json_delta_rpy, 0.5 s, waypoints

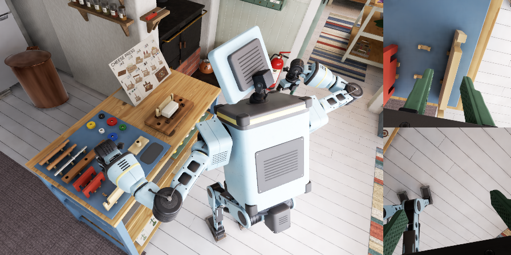R 326 -380 939, 1 -1 -100, 1 -100 1, 110. L 128 660 927, 0 -1 -100, -79 -61 0, 37. Base. Camera -462 587 1892, 59 -27 -76, -37 -93 4

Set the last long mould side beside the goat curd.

{"right": {"position": {"x": 0.1, "y": 0.0, "z": -0.1}}, "left": {"position": {"x": -36.4, "y": 29.0, "z": -12.5}, "rotation": {"roll": 0.2, "pitch": 0.2, "yaw": 0.1}}, "base": {"forward": -0.1, "left": 0.1, "turn_left": 0.0}}
